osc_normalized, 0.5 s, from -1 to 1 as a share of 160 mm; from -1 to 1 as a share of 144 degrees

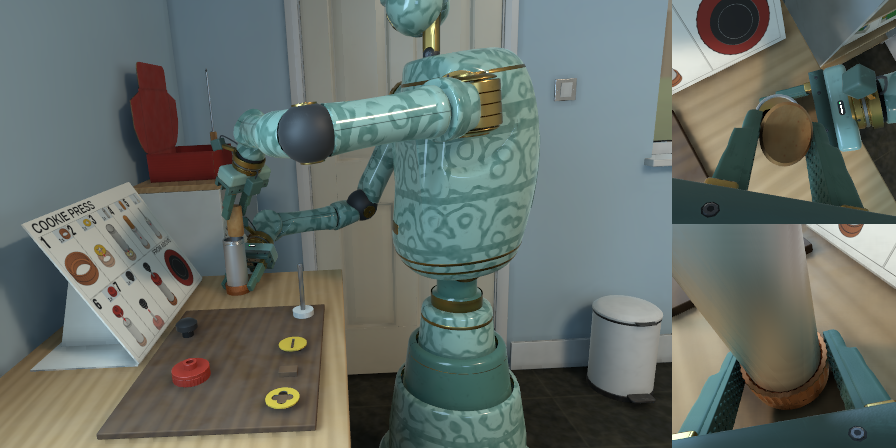R 533 -9 17, 35 82 -46, 92 -40 -2, 58. L 523 4 198, 35 -37 -86, -71 -70 1, 33. Base. Camera 373 1099 431, -7 -97 -25, -99 9 -5

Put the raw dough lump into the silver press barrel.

[0.000, 0.000, 0.000, 0.000, 0.000, 0.000, 0.12, 0.046, -0.040, -0.126, 0.000, 0.000, 0.000, 0.43, 0.000, 0.000, 0.000]
